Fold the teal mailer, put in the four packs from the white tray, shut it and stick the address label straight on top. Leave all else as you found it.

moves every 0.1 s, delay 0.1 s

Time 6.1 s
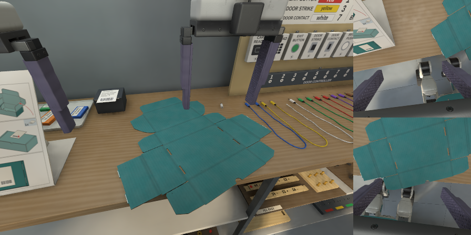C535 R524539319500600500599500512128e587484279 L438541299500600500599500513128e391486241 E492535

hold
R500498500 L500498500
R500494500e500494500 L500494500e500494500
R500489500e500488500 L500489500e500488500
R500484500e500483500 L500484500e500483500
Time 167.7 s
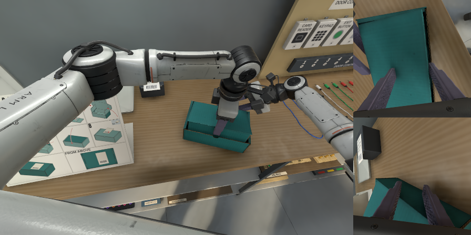C551 R551625362427564524562577483046e598571271 L540613332503599510474510404073e464542311 E510552

L498509494492500502500
L498512493
L498511494
L499508497
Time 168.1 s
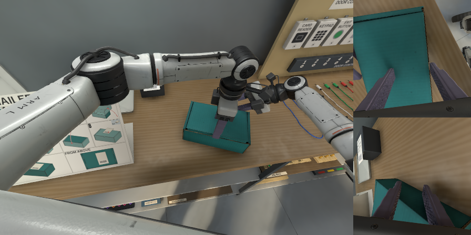C551 R551625362427564524562577483046e598571271 L540617330500600502474502403076e467544310 E510552

hold
hold
hold
R503496502 L499495498500500500500
R506492503500501500500 L497488498502500499500
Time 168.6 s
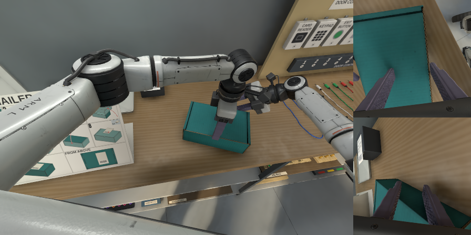C551 R551625362427564524562577483046e598571271 L539618330500600502474502403076e467545310 E510552

R508489503 L496483500504501499500e490487505
R510487502500501499460 L495482501507501499460
R516483499498500493460 L493481506518499497460
R522479495495499486460 L490480512530498495460
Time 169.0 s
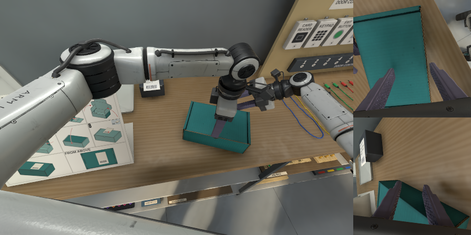C551 R555621363428564525562576482046e600569271 L538611329502600508473508404076e462541312 E510552

R528473490494499483500 L487478516536498494500
R532470487493499482465 L484476519537498494500
R534470484493499482500 L481476520537497494471
R531472483493498483500 L479477521537497493500
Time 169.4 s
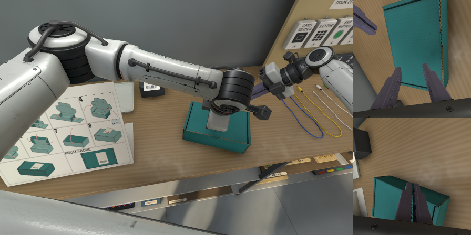C551 R566610359445581519578558477002e607559272 L532602336510583556479556420036e453533314 E510552

R526478484493498483500 L477479521537497493500
R518484486494499484532 L476482521535497494500
R510492487496499488500 L471490522525494497500e500508500
R503497488497499493500e504493498 L464498524513491499500e492504500
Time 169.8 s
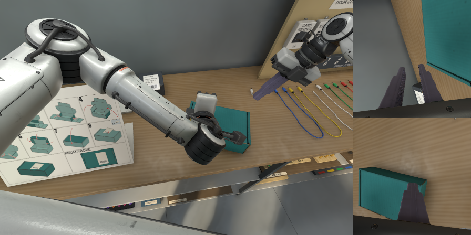C551 R578599352467594510590534474000e610549272 L522593345513540591490591461028e452534314 E510552

R498499489498500495500e505494497 L455504530508489500500e481504501
R495499489499500496500e504498497 L449508534507488500500e476505502
R494500489498500496500 L446511536506488500500e474506501
R494500490498500496500 L447512537506489500500e475506500
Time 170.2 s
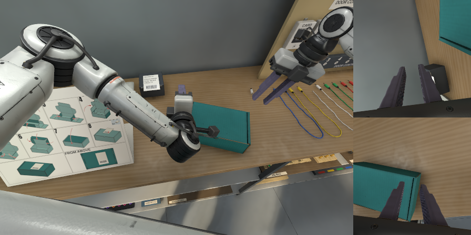C551 R578599347476597507593525474034e612547271 L504594358499525597496597475028e445536315 E510552

R494499491499500496500 L450514534506489500500
R495499492499500496500 L456515530506489500500e482521497
R497500494498500496500 L466516524506489500500e490527496
R498500497498500496500 L476517517506489499500e502526496
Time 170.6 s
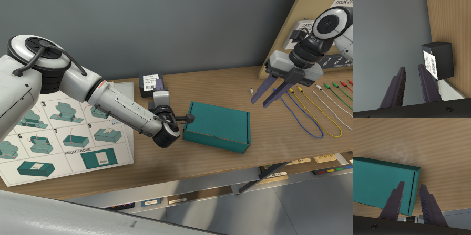C551 R575598343482598505595518473034e613547270 L482600373483515597500599484028e436542315 E510552

R499500499499499497500 L488519511504493499500e507522496
L496522506501498500500e503522495
R500500500500500500500 L500525503e499526493
L500526501e502522494
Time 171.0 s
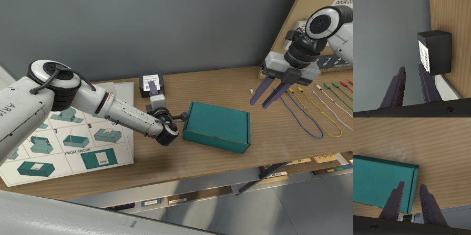C551 R575598342487599503595514474034e611546272 L476608379473510596502600490028e437553313 E510552

R500500500 L500517500
hold
L500501500
hold
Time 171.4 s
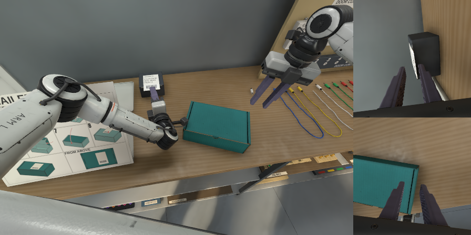C551 R575598342486599503595514473034e611546272 L476615379473510596502599490028e438558311 E510552

L499501501
L498503506
L496505512
L496504515
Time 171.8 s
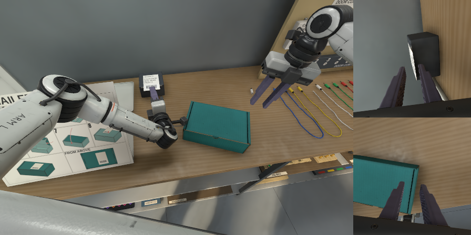C551 R575598342486599503595514473034e611546272 L475616381473510596502599490028e438559311 E510552

L496501516
L496499515
L496499512500500500472
L498500506
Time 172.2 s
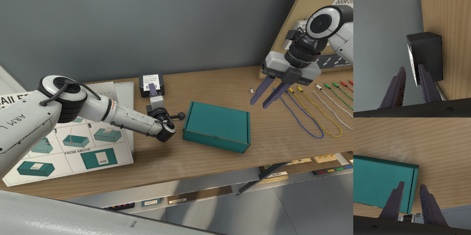C551 R575598342486599503595514473034e611546272 L473617388473510596502599490028e437559311 E510552

hold
hold
hold
hold
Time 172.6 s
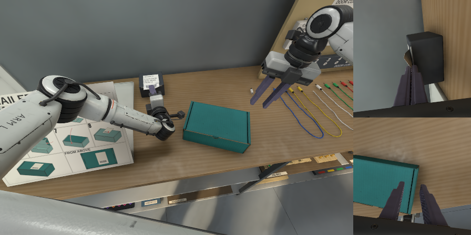C551 R575598342486599503595514473034e612546272 L473617388473510596502599490000e437559311 E510552

L500500500
hold
hold
L501493498
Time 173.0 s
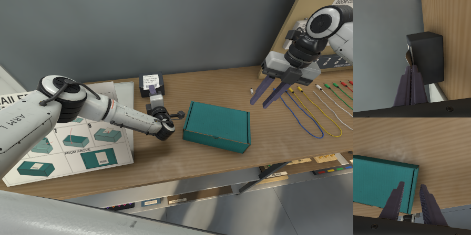C551 R575598342486599503595514473034e612546272 L473617388473510596502599490000e437559311 E510552

L501486496
L502480493e495485504
L502474492
L503469490
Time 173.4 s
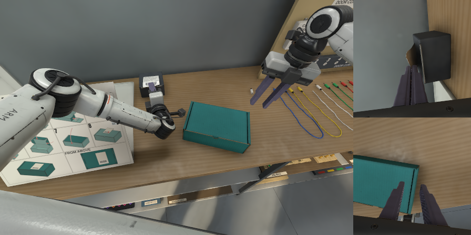C551 R575598342486599503595514473034e611546272 L474610386473510596502599490000e436555312 E510552

L503467489
L502478493
hold
L501500500
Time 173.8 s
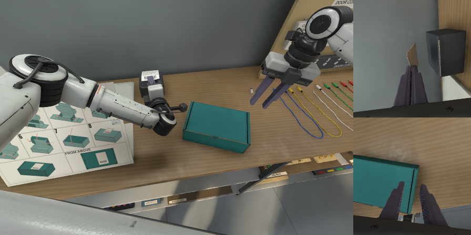C551 R575599342486599503595514473034e611546272 L474600383473511596502599489000e432548313 E510552

L501500500
hold
hold
L521493483497505500500e505493502
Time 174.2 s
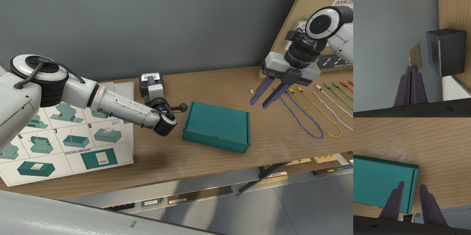C551 R575599342486599503595514473034e611546272 L475599383473510596502599490000e432548313 E510552

L542486467495509500500e513486504
L549484461494511500500
L547488463494511501500
L545492465493511501500
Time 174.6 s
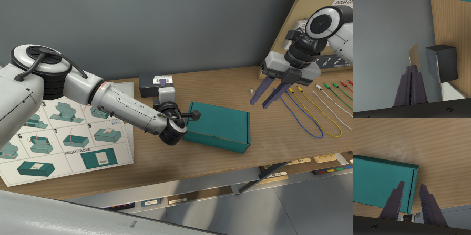C551 R575598342486599503595514473034e611546272 L491594369486518597500598482000e436544314 E510552

L545494466494511500500e520495501
L543496468494511500500e520493501
L541498470494511501500
L539500471493511500500
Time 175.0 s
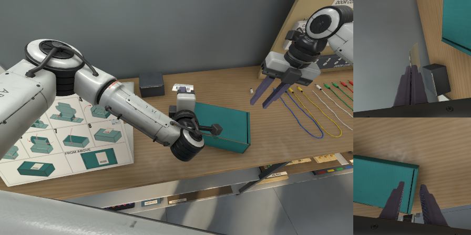C551 R575598342486599503595514473034e611546272 L510592355502527596495596473000e444542315 E510552

L538501473494510500500
R498500500 L535502475499507499500
R496500501 L532504477504503499500e534510493
R493500502 L530508479506501499500e539514489
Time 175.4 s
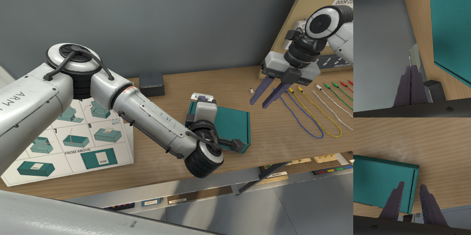C551 R574598342486599503595514473034e611546272 L526593343514531594492595470000e453543314 E510552

R490500503 L529512480506500498500e537519486
R488500503 L527515482506500498500e534520484
R488500503 L524515485505500498500
R493500502 L514510491503500499500
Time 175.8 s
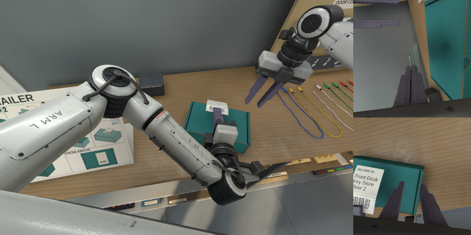C551 R570598344486599503595514473034e609546274 L538598335514522597494598479000e470551308 E510552

L505504496
hold
hold
R486504502499500498500 L499503500
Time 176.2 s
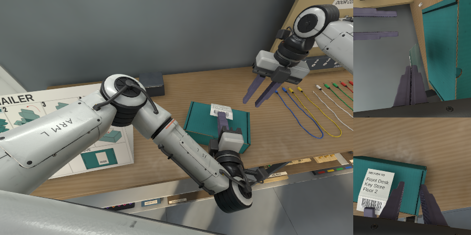C551 R568598344486599503595514473034e608546274 L540600333514520597495598480000e474554305 E510552

R471508504499500495500 L498507499
R465511506499500494500 L498510499
R466513506499500494500 L499510499
R468517506498500494500 L500511499500501500500
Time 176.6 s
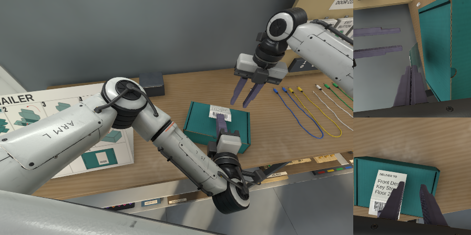C551 R557602346493600502596507473034e601547280 L540603332514520597495598480000e474556304 E510552

R470518506498500494500 L500512499e498511497
R478519504 L499513498e496518495
R487518502 L499514496e494521494
R495518501 L499513495e495518494
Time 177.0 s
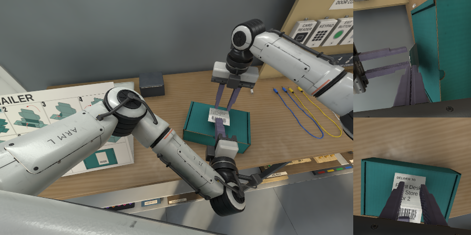C551 R546610348500600499596500473034e588549286 L540608332515520597495598480000e473561303 E510552

R499517500 L499511497e496514495
R500516500 L499507499
R501513500 L500502500500500500514
R500507500
